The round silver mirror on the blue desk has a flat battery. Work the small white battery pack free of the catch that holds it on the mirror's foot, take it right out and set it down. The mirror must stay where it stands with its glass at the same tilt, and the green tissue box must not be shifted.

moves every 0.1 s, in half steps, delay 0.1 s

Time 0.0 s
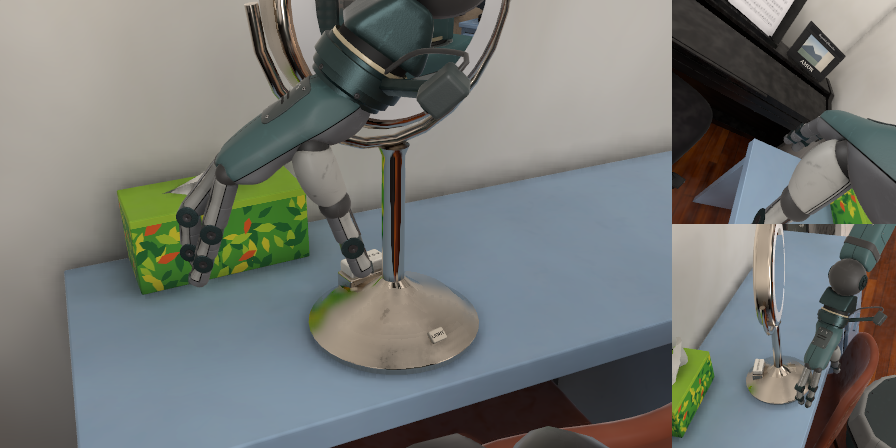C526 R489560363500600500400500501096t515488623i521606624m504606625e595464366

hold
Rm500498500
Ri498500500m500481499
Ri496500500m500456485
Ri495500500m501446462
Rm502461457
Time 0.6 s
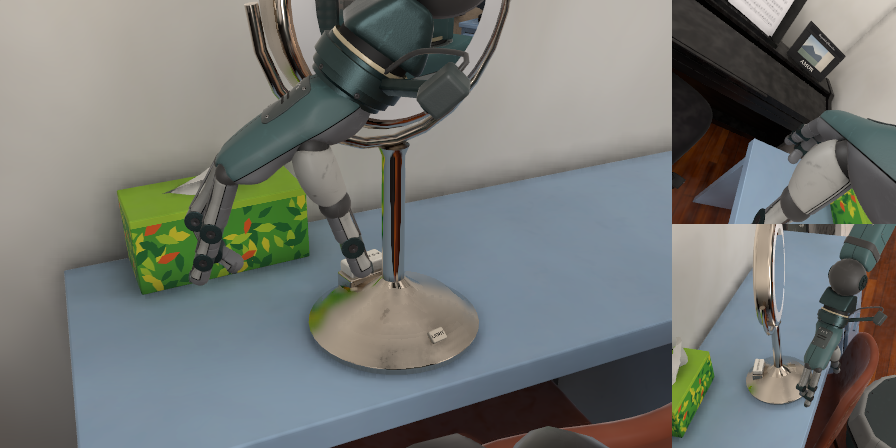C526 R489560363500600500400500501085t515488623i518605624m504571616e595464366

Ri498500500m502484470
Rm501496488
Rm500499493
Rt500501500i500499500
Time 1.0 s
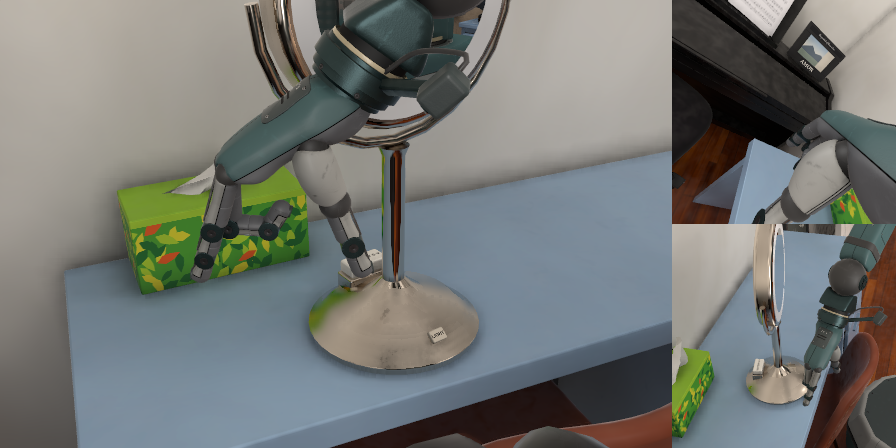C526 R489560363500600500400500501072t515488623i516605624m506544578e595464366

R514502507497504501500t500512501i500489501
R538504518495510502500t500513501i500487501
R563506533492516504500t500514501i500485501
R578510543492520504500t500513500i500486500
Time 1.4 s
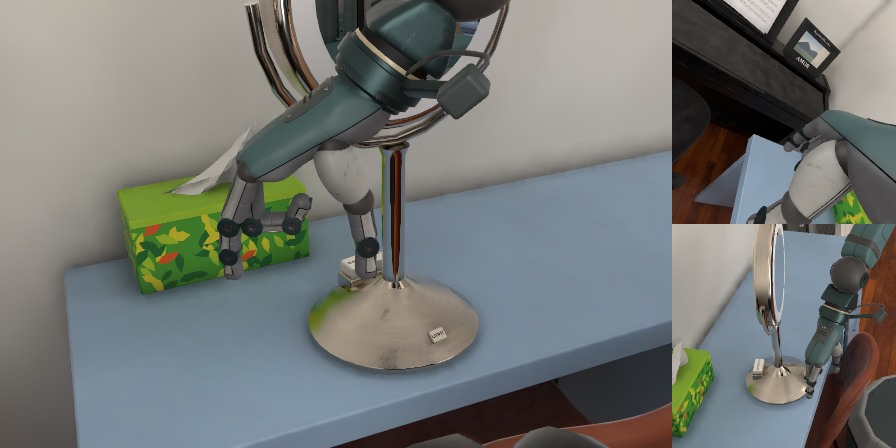C526 R494561365499600498400499505054t515500624i516593625m506544575e597462367

R588518550490524505500t500513500i500487500
R591524556490528505500t500513500i500488500
R589526559487530506500t500511500i500495500
R585528560487532506500t500508500i500495500
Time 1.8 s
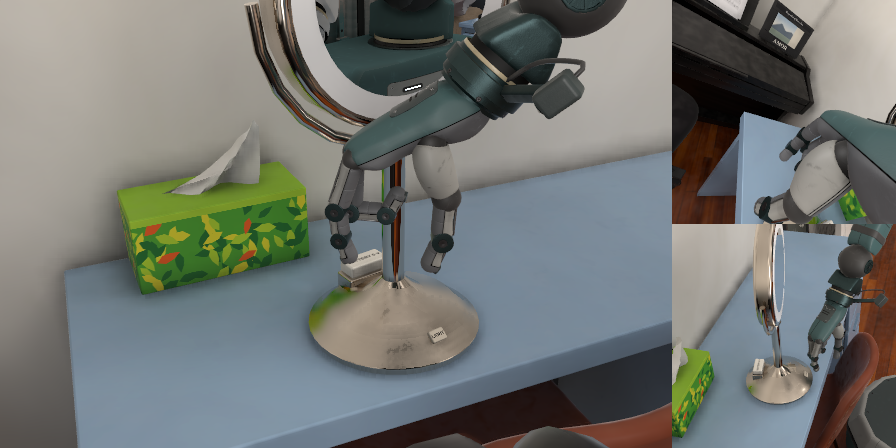C526 R510564374494599492402496521032t515513624i516578625m506544575e608456369

R580530560487532506500t500502500i500496500
R576530561489532507500t500498500i500499500
R568528558489532507500t501510498i501489498m500500498
R562526558488532509500t500502500i500498500m501500500
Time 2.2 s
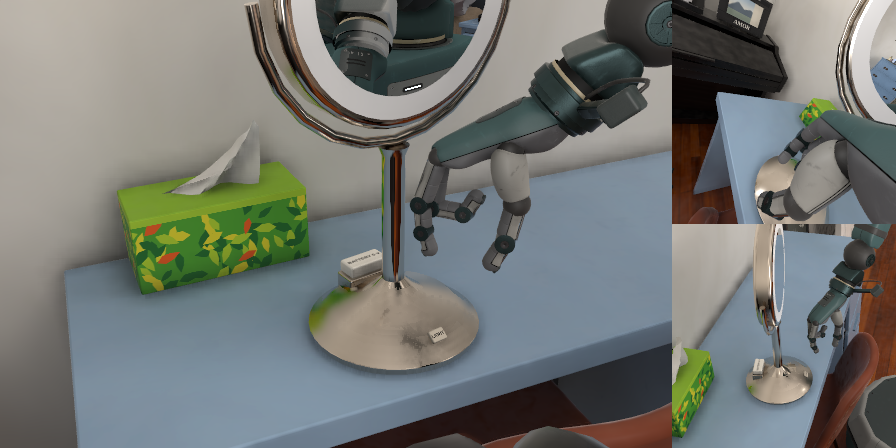C526 R526570385486598485410494543024t515519625i516574625m506543574e616453372

R553524559488532509500t501512498i501489498m500500498
R546524561488532509500t499497501i499504501m500500501
R537524562488532509500
R528522563488532511500
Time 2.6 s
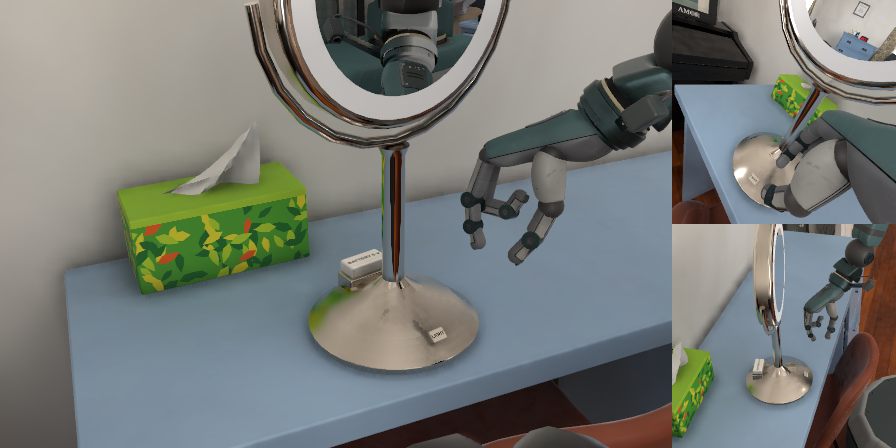C526 R538576398474595481425493566015t516525624i516568625m506543573e617453376

R517522565490532511500
R506524572490532511500
R489526579490530511500
R472530585489530513500
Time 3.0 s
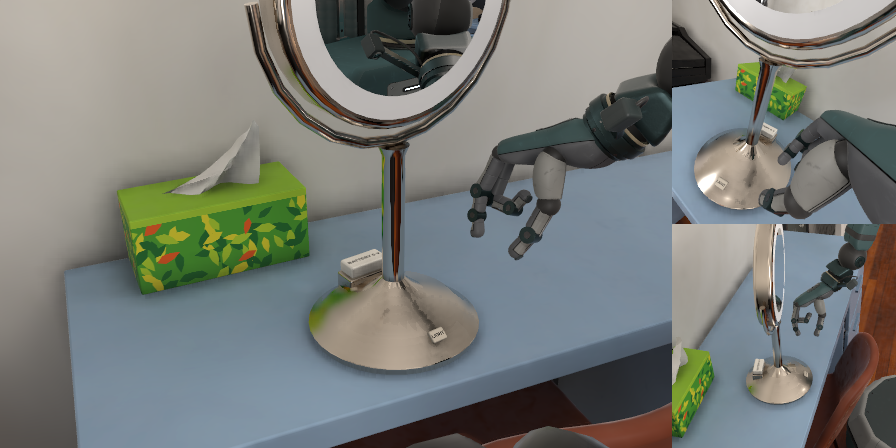C526 R541580409463591480440493580021t515522625i515572626m506543574e613455382

R458530583491526514500
R449530577492520512500
R449526565495514509500
R451522553495510507500
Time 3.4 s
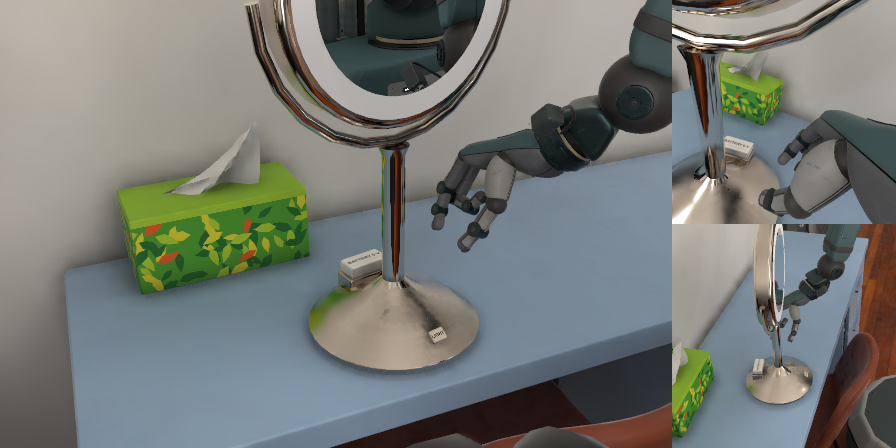C526 R531587427451585481458496591021t515522625i515572626m506543574e603463392

R458518540496508505500
R468514529
R481508519499502502500
R490502509
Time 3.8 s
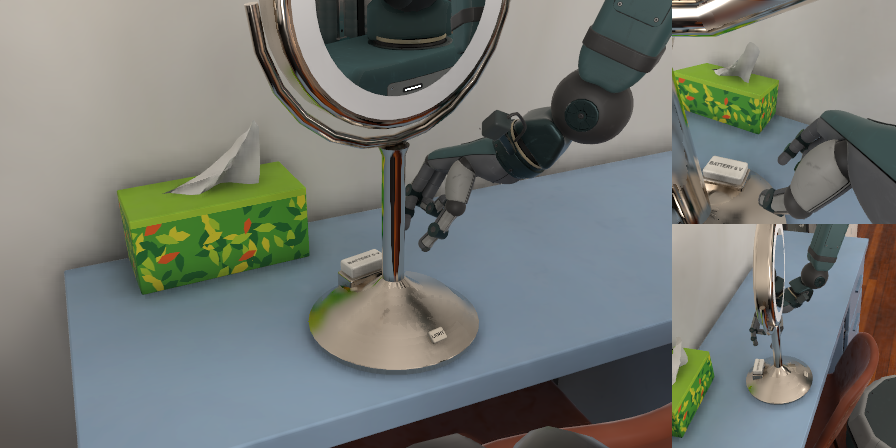C526 R522590434448583482462497593021t515522625i515572626m506543574e597470397

hold
hold
R500500500
R489502494500498500500
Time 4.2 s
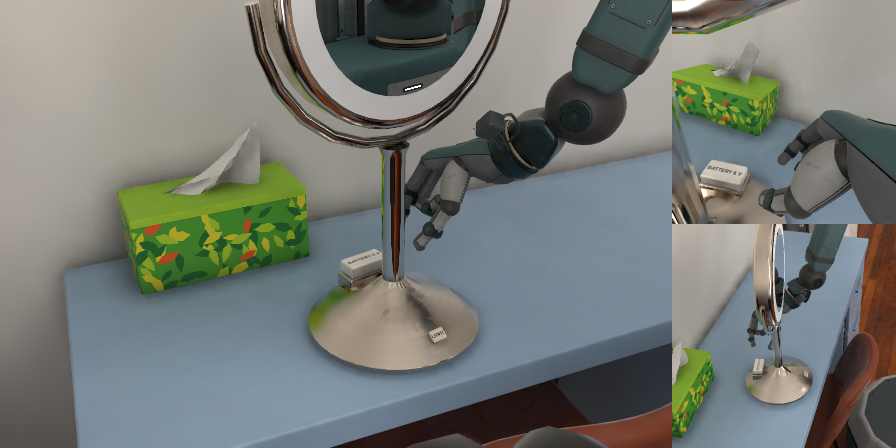C526 R522590435448583482463497593021t515522625i515572626m506543574e596471398

R477506488500496500500
R468510482500494500500
R467512480500494500500
R469512480500494500500
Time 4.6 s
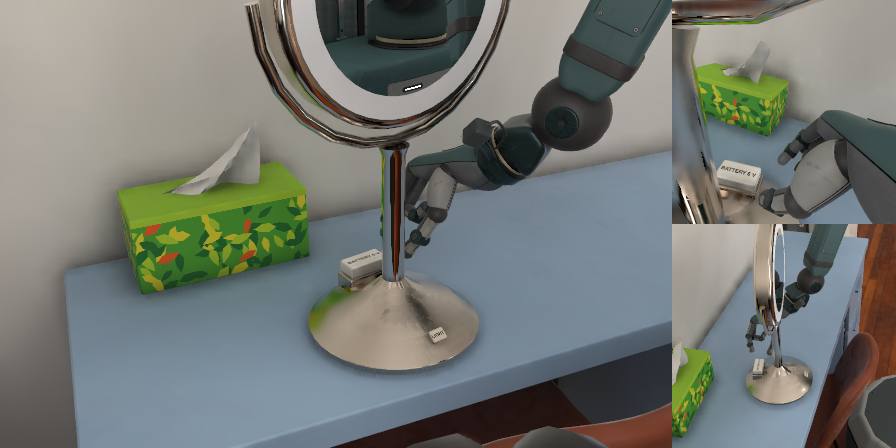C526 R517592432448583480460497591021t515522625i515572626m506543574e594472397

R470510483500494500500
R476510485502494501500
R483508488
R491504495
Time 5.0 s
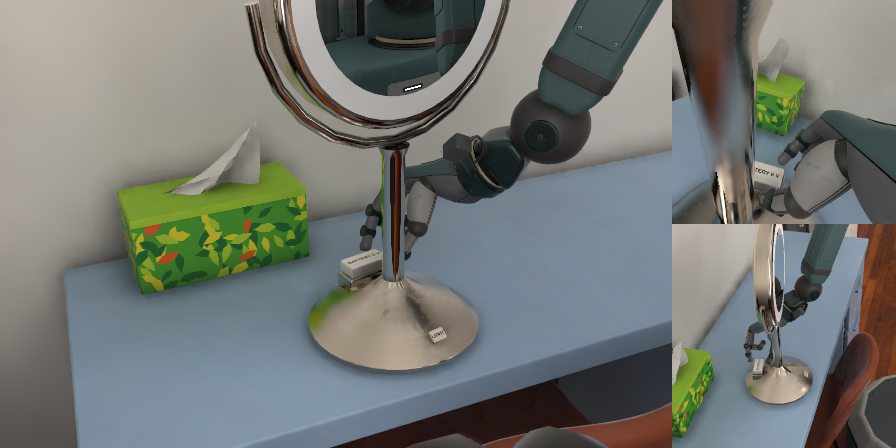C526 R511594429449583478456496590021t515522625i515572626m506543574e590475396

hold
R501500498500500500500
R501500498
hold
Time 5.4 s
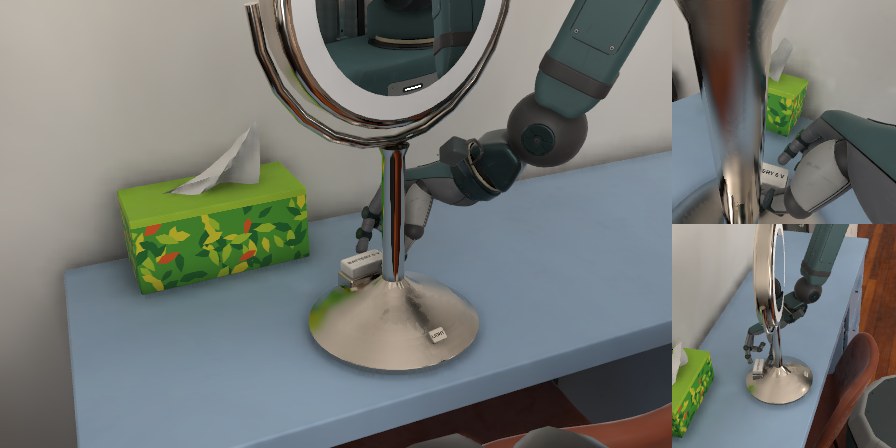C526 R510594429449583478455496589020t515522625i515572626m506543574e589476396

hold
R500504500t500507500i499495500
R500506500
Rt500506500i500494500
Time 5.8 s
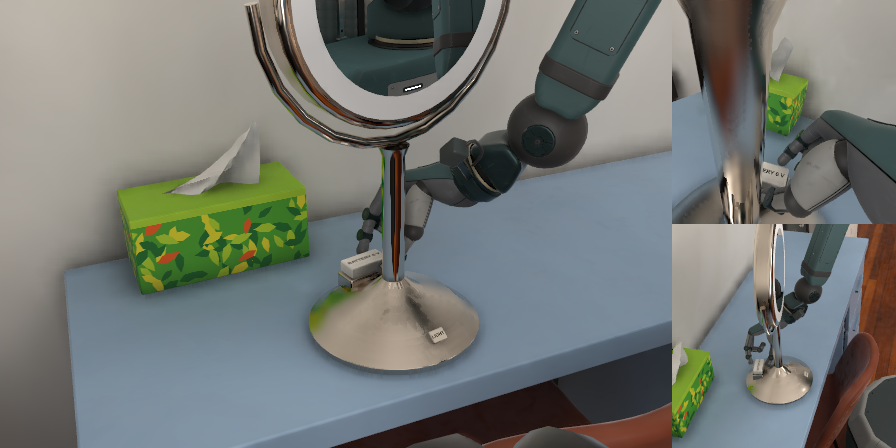C526 R510595429449583478455496589016t515525625i515570626m506543574e589476396

Rt500501500i500493500
Ri501494500
Rt501506498i501494498
Rt502518495i503485495m500500497
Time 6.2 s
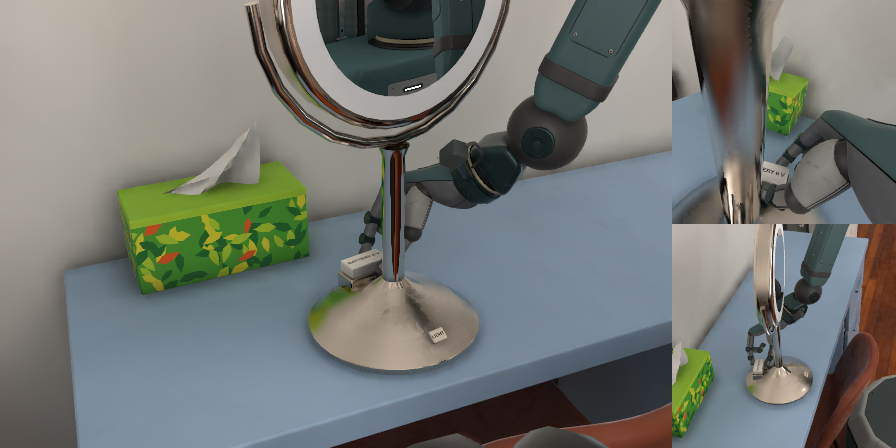C526 R510595429449583478455496589012t515527625i515565626m506543574e589476396

Rt503527490i504476490
Rt503529489i504473489m500500497
Rm500500497
Ri502472488m500500497
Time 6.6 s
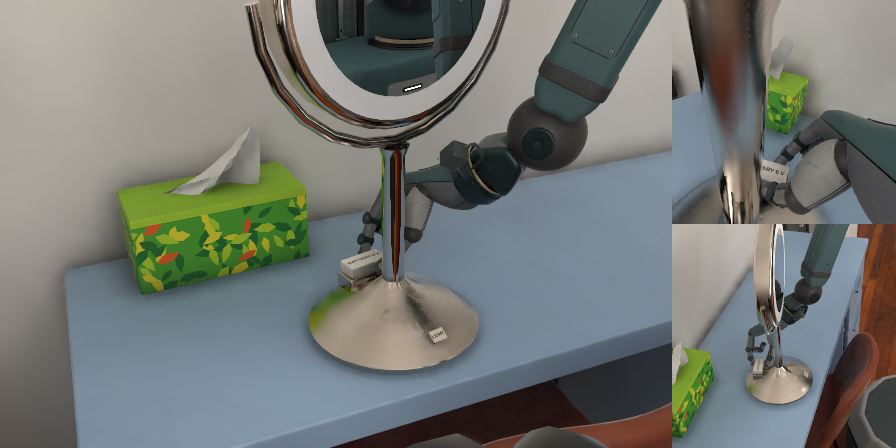C526 R511595429449583478455496589009t516530624i518564626m506544571e589476396

Rm500500497
R498492499m500500497
R502488501
R502486501t503528489i503473488m500500497
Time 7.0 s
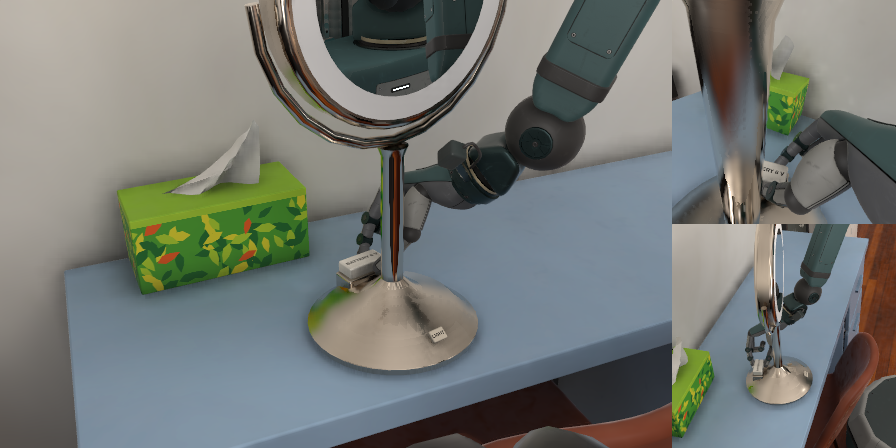C526 R510595429449583478455497589009t516529624i517564625m506544567e589476396

R502482501
R503486499
R500490500t504528489i504473489m500501498
R500494500
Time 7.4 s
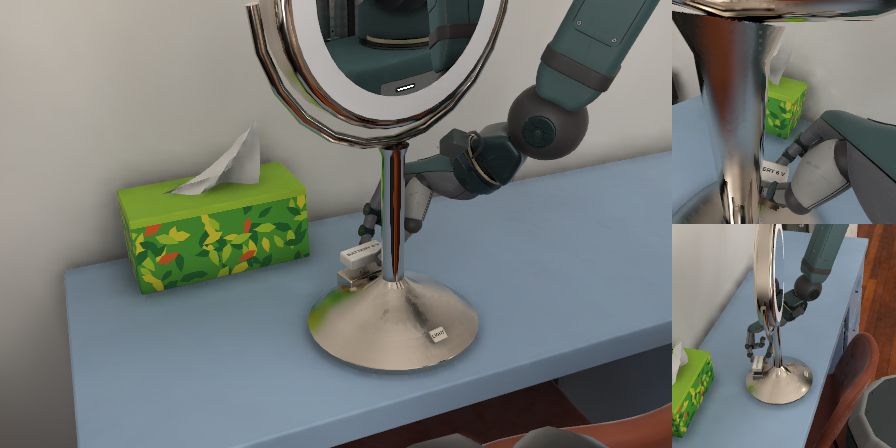C526 R510592429449583478455496589009t515529624i516564625m506544564e590475396

hold
hold
R517498512500504500500t504525491i502475490
R532498528500508500500t504521493i502479492
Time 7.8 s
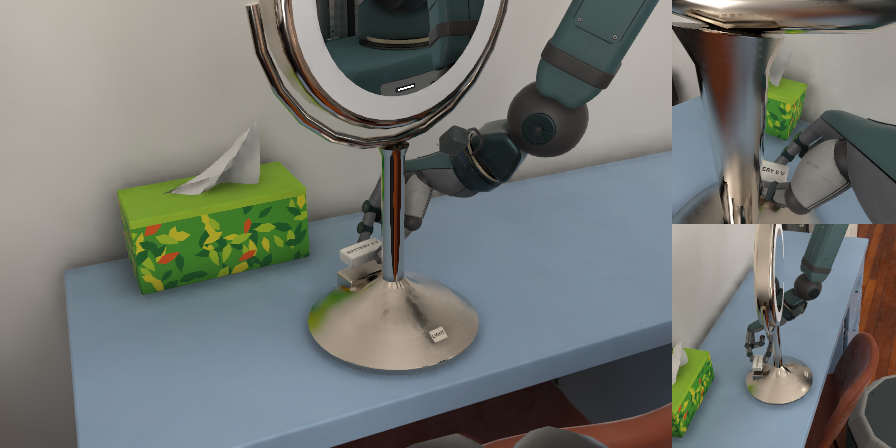C526 R510592429449583478455496589010t515530624i517564626m506545563e590474396

R548498543500512500500t503518494i503482494
R558498551500516500500t501516495i502485495
R567498558500518500500t501515496i502486496
R568502560500518500500t500514496i502487496
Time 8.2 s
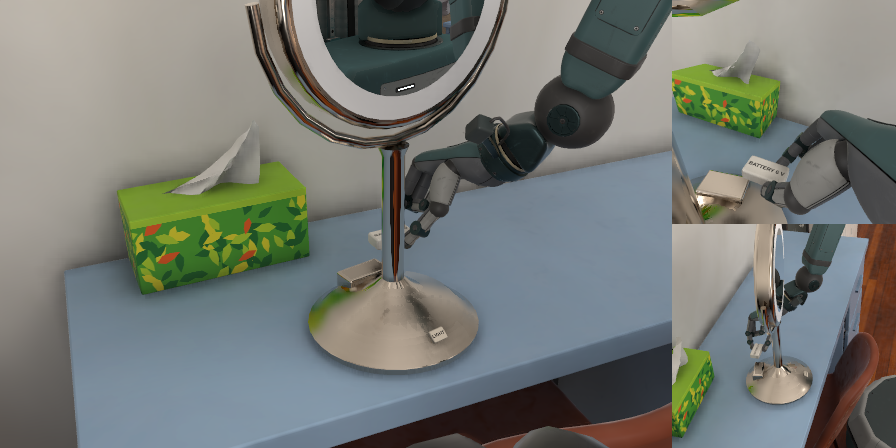C526 R521591438447583483464496593010t517529624i515564625m506545563e594472399

R568512560500518500500t500513497
R562520558500516500500t500512497i501488497
R552536546500514500500i502489497
R539546535500510500500
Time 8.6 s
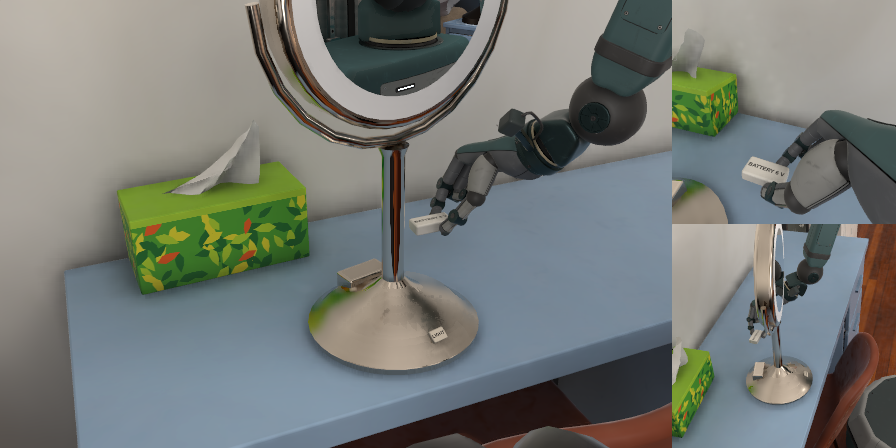C526 R534594450445583489476496597011t516528625i515564625m506545563e599472405

R520548520t501512497
R509544510
R504534501
R502524501500500500500t500511497i501489497
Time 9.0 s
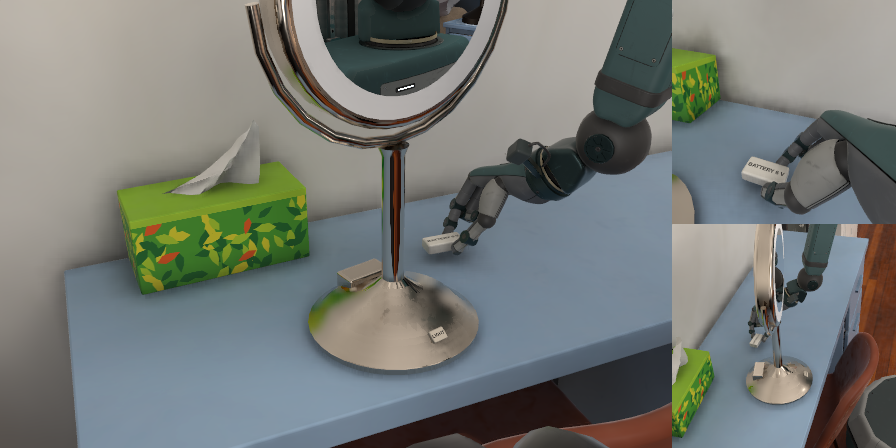C526 R538603453445583491479496598011t516529624i515565626m506545563e596479411

R500512500
hold
hold
R500502500t500505499i501494499
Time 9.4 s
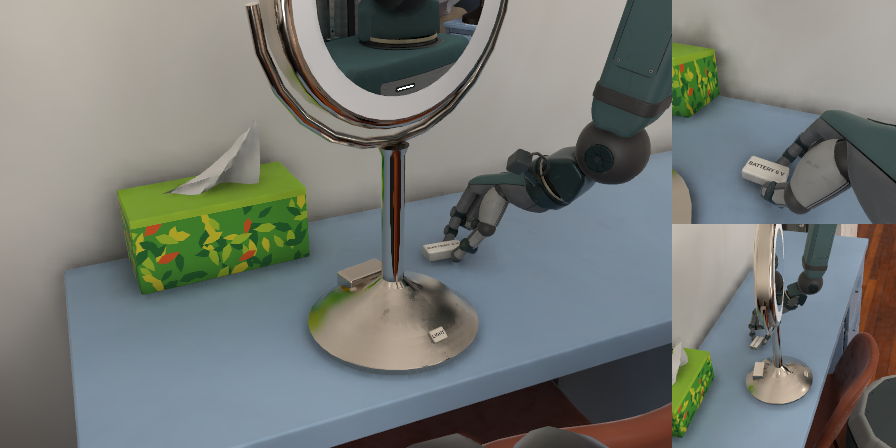C526 R538606453445583491479496598011t517529624i515565626m506545563e595481412

Rt500499500i500499500
Rt500498500i500502500
R502500501t500496500i500504500
R504490501t499489500i500511499m500500502
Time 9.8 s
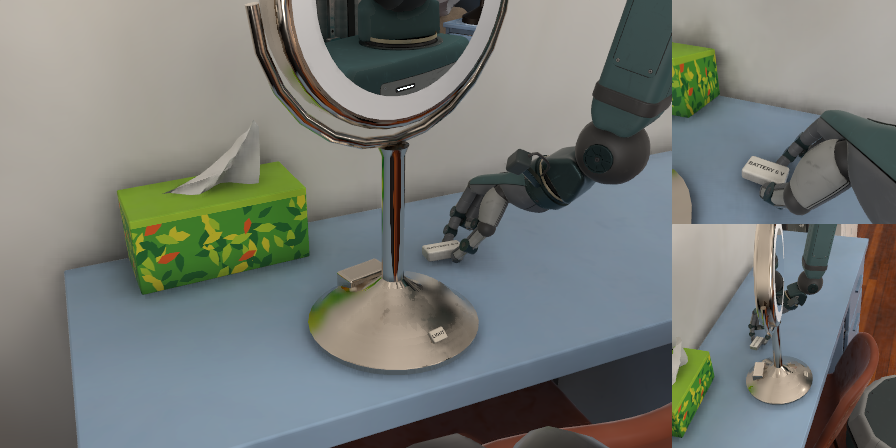C526 R538606453445583491479496598013t517528624i515567626m506545563e595481412

R508478501t498483500i500515499m500499506
R514460503500502500500t498489500i500510500m500498507
R522446504500504500500t499496500i500504500m500499507
R528438504500504500500i500499500m500500505
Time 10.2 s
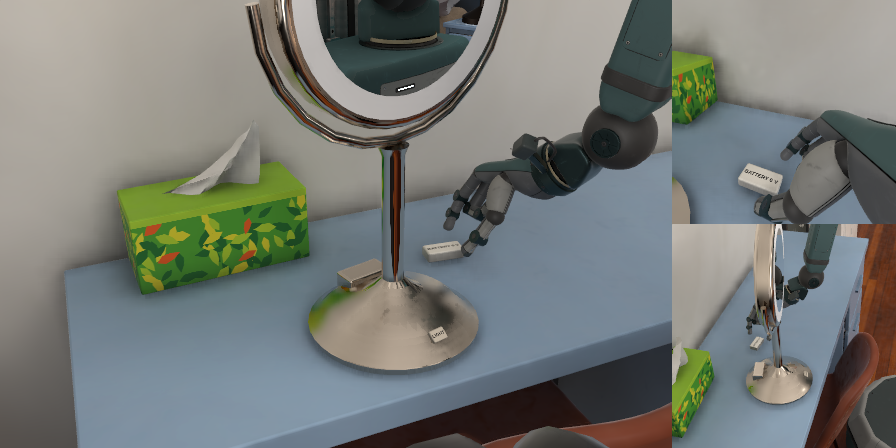C526 R540600454445583492480496598033t516513624i515580625m506543569e598477411

R530438504500506500500
R526444505m500501502
R524452504500504500500
R520464503m500500501
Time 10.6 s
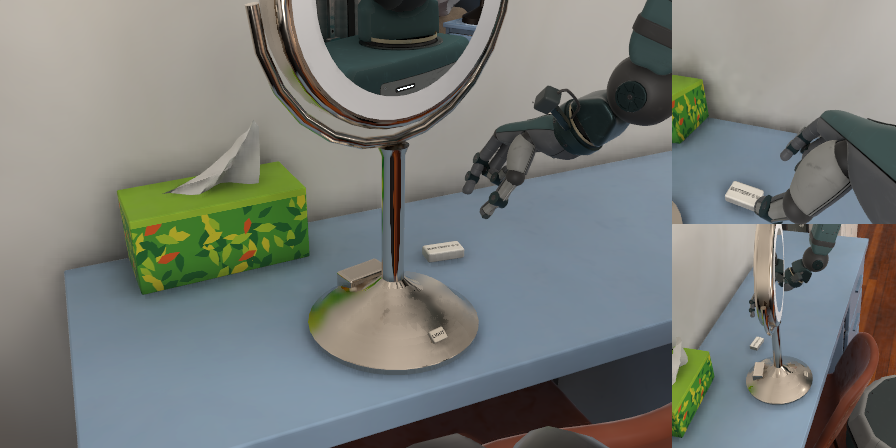C526 R546588454445583494484496599032t515514624i515579625m506544574e606468405

R515474501500502500500
R506486500
hold
hold
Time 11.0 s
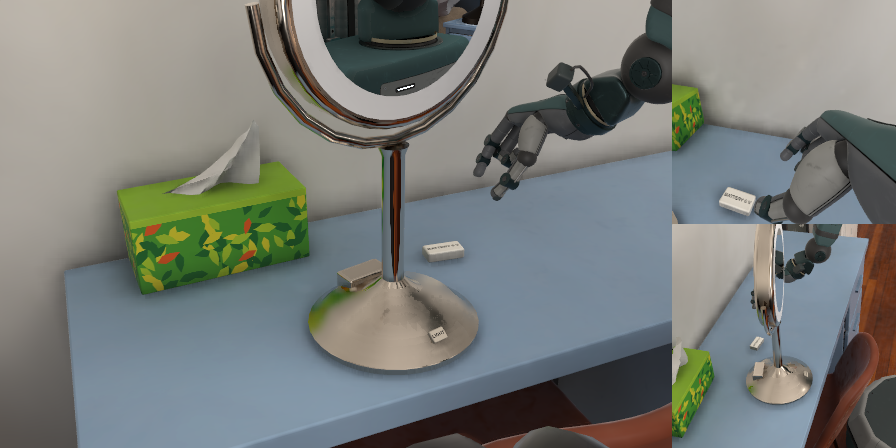C526 R548583455445583495485496599032t515514624i515579625m506543574e611463402

hold
hold
hold
hold
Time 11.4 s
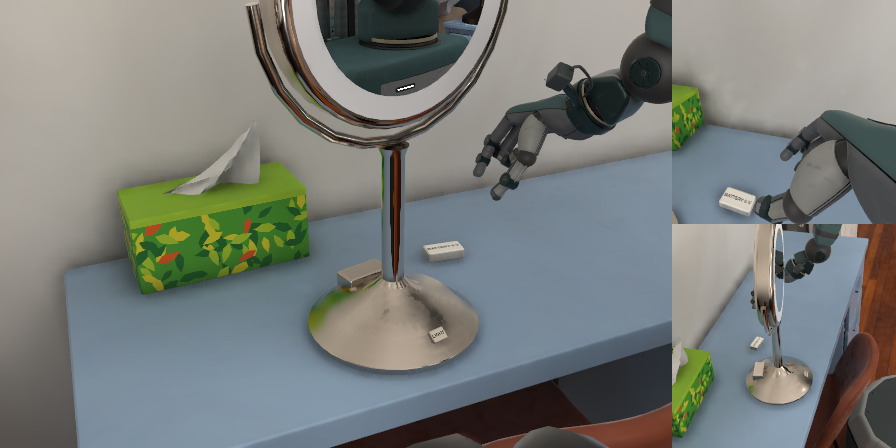C526 R548583455445583495485496599032t515514624i515579625m506543574e611463402

hold
hold
hold
hold
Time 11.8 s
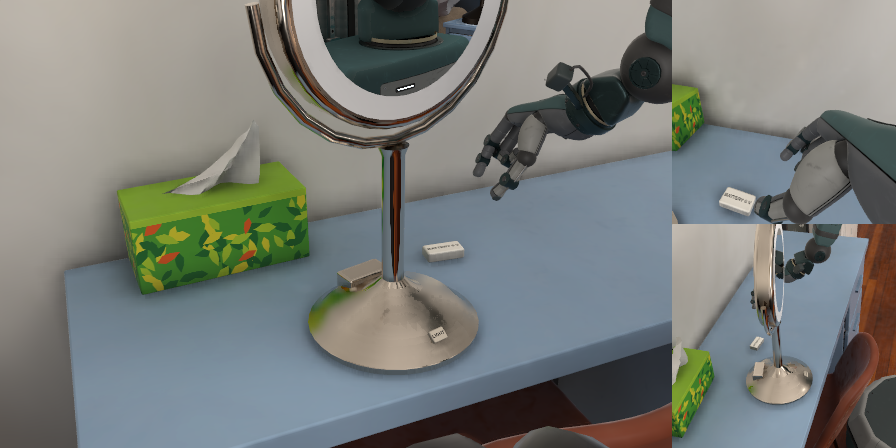C526 R548583455445583495485496599032t515514624i515579625m506543574e611463402

hold
hold
hold
hold
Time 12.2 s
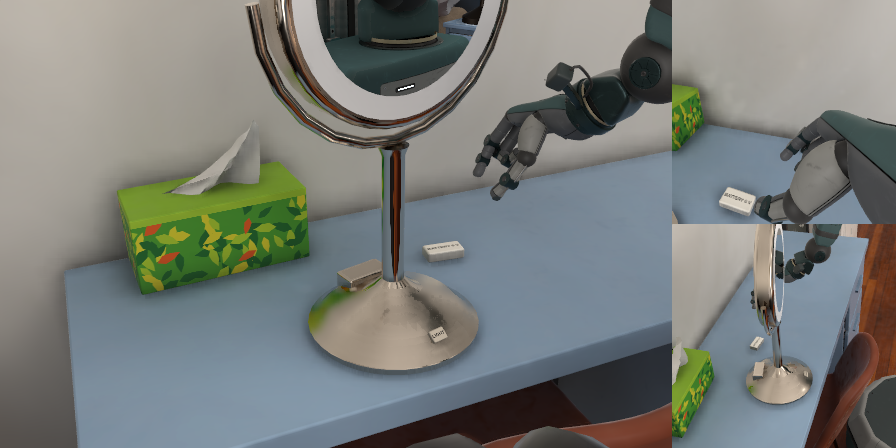C526 R548583455445583495485496599032t515514624i515579625m506543574e611463402

hold
hold
hold
hold
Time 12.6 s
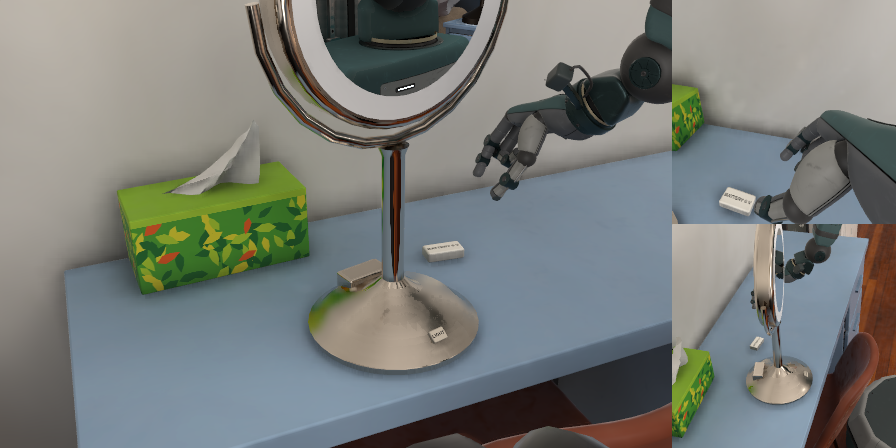C526 R548583455445583495485496599032t515514624i515579625m506543574e611463402

done
